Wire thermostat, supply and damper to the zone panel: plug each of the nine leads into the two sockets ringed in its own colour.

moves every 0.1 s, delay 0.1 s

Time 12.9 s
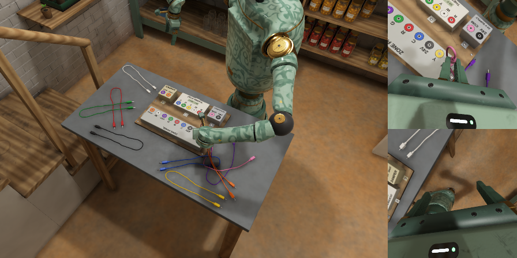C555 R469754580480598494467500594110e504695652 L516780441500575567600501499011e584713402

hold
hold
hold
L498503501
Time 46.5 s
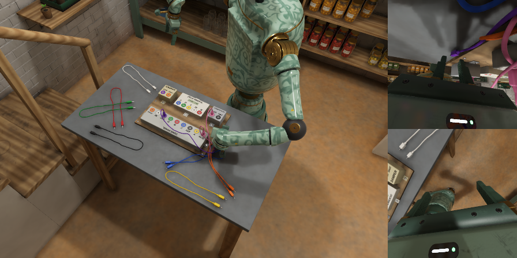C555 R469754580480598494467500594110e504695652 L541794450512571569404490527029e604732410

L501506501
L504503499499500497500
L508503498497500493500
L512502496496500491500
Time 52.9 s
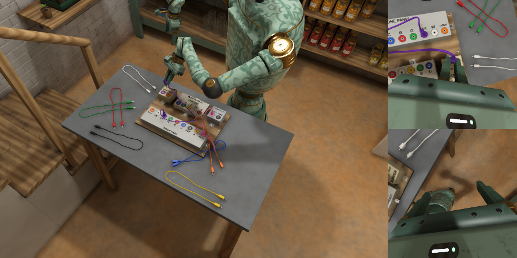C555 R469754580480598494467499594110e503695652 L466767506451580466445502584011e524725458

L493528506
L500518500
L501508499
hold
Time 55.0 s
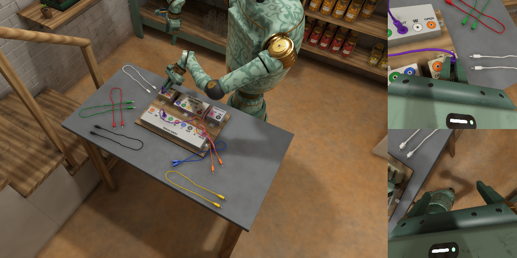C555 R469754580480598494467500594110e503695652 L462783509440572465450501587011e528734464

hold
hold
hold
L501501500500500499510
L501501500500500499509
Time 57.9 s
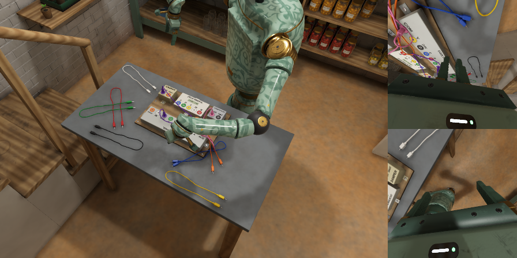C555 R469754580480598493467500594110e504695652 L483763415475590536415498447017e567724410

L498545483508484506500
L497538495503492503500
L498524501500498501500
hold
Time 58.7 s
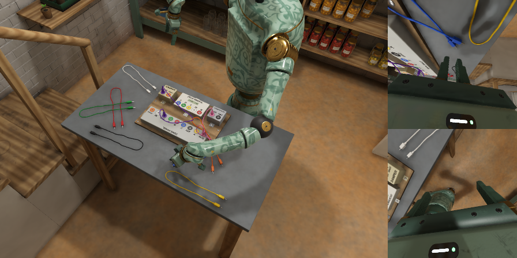C555 R469754580480598494467500594110e504695652 L482783407459582539431500428017e572732413

L500488501
L500474500
L501457500
L502451500
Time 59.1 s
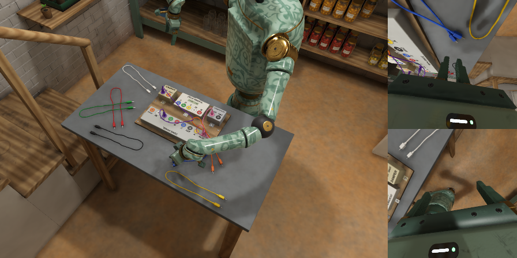C555 R469754580480598494467500594110e504695652 L482772407459582539431499428017e573729410

L503469498
L503495497
L501526499
L499545501
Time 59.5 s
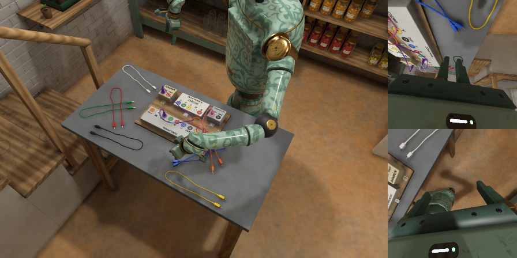C555 R469754580480598494467500594110e504695652 L483769406459582539431500428017e574727409

L498543503
L498529502
L499514501
hold
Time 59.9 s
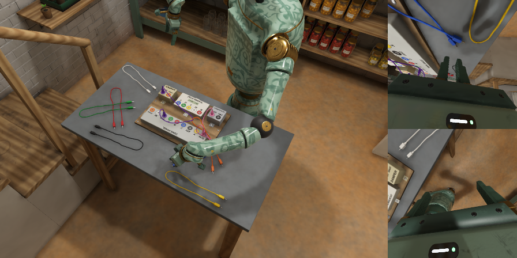C555 R469754580480598494467500594110e504695652 L482782407459582539431500428017e572732413

L501500500
hold
hold
hold
L500488500
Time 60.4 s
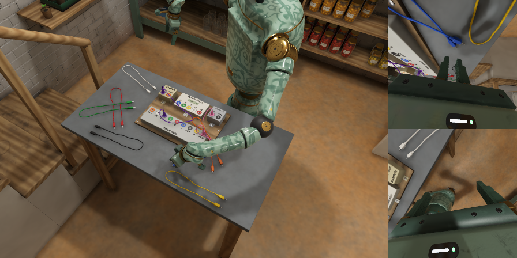C555 R469754580480598494467500594110e504695652 L482783407459582539431500428017e572732413

L500474500
L501457500
L502451500
L503468498
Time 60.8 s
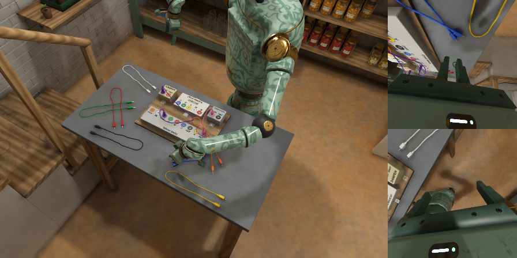C555 R469754580480598494467500594110e504695652 L482770407459582539431499428017e574726409

L503496497
L501526499
L498545502
L498543503
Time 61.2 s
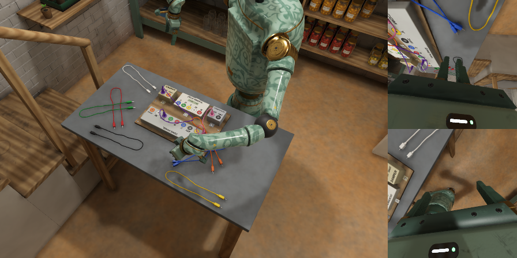C555 R469754580480598494467500594110e504695652 L483769406459582539431500428017e574727409

L498529502
L500514501
hold
hold
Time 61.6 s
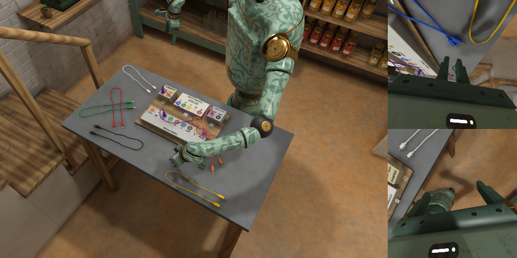C555 R469754580480598494467500594110e504695652 L482783407459582539431500428017e572732413

hold
L500488500
L500474500
L500457500
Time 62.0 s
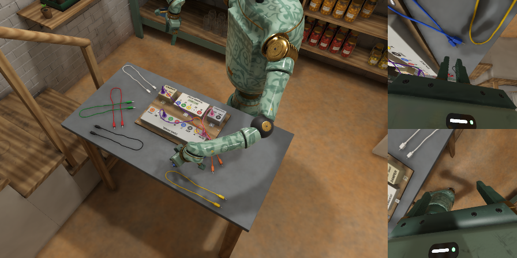C555 R469754580480598494467500594110e504695652 L482779407459582539431500428017e573730411

L501451499e502484491
L503469498
L504496497
L501526499
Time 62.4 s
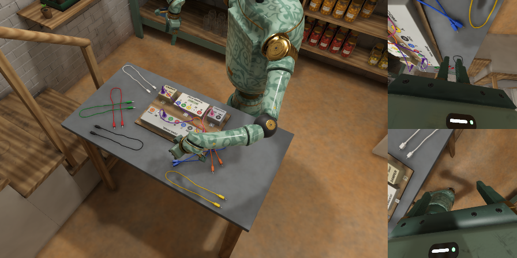C555 R469754580480598494467500594110e504695652 L483765406459582539431499428017e574726409

L498544502
L498543503
L499529502
L500514501
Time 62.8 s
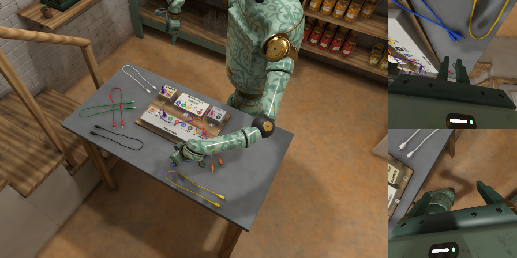C555 R469754580480598494467500594110e504695652 L482779407459582540431500428017e572731412

hold
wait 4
L500499500
hold
L500499500
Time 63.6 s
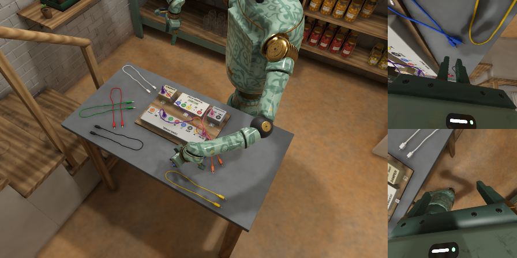C555 R469754580480598494467500594110e504695652 L482782407459582539431500428017e572733413

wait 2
L500487500
L500473500
L501458500
L502452499
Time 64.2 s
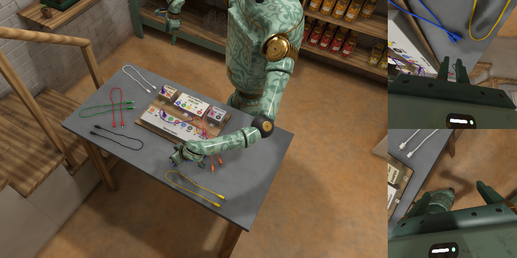C555 R469754580480598494467500594110e504695652 L482777407459582539431500428017e572731412

L503468498
L504496497
L501527499
L498545502
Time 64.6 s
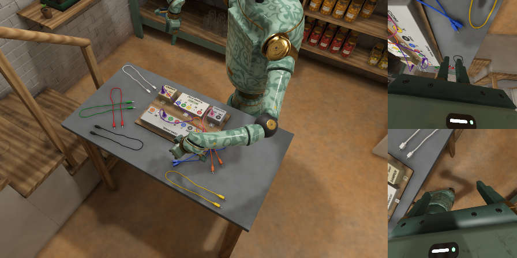C555 R469754580480598494467500594110e504695652 L483766406459582539431499428017e574727409

L497543503
L499529502
L500514501
hold
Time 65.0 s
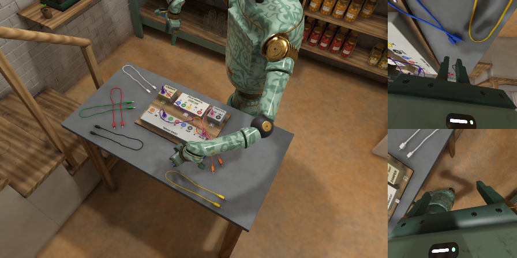C555 R469754580480598494467500594110e504695652 L482781407459582540431500428017e572732412

hold
hold
L500488500
L501474500
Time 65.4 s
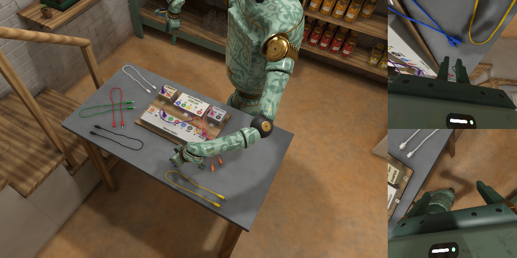C555 R469754580480598494467500594110e504695652 L482782407459582539431500428017e572732413

L501457500
L501451499
L503468498
L504496498
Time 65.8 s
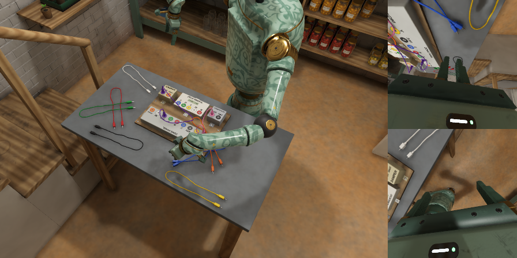C555 R469754580480598494467500594110e504695652 L482765406459582539431499428017e573726409

L501526499
L498545501
L498543503
L498529502
